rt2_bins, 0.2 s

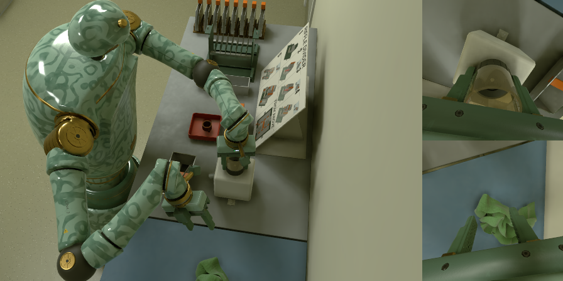R 470 -334 176, 39 -9 -92, 92 -2 39, 54. L 529 -91 130, 0 -1 -100, -98 -20 0, 57. Base. Camera 616 -855 1238, -13 60 -79, 98 18 -2

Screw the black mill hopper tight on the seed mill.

0 128 128 128 128 128 128 130 129 129 128 127 129 128 70 128 128 128
